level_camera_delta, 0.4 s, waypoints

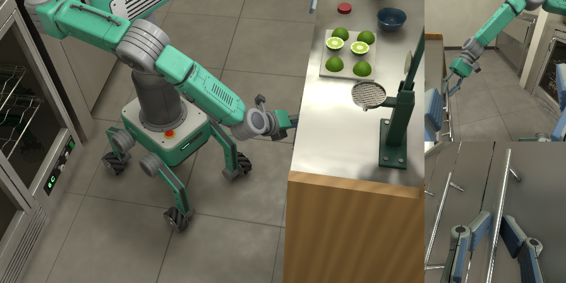R 152 1128 958, 68 56 47, 69 -71 -16, 13. L 149 899 1231, -56 7 -83, -80 -33 51, 116. Base. Camera 1898, -7 78 62, 100 9 0

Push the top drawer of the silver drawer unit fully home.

R501502498501501501519 L501501500 B500499500
